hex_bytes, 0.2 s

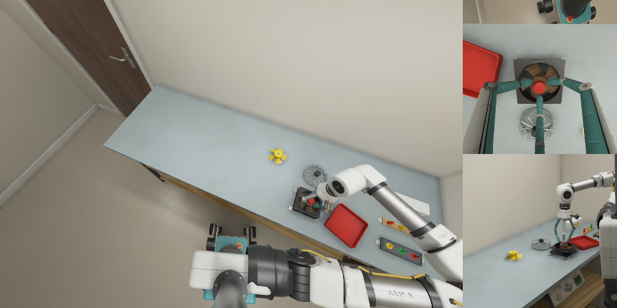R 384 856 176, 0 100 0, -59 0 80, 40, tips 0 -26 199, 22 13 199, -23 13 199. Base. Camera 935, -1 89 45, 100 1 0

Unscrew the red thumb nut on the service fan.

7FC8077F9800800800C5B800800800800800800800800800800800800
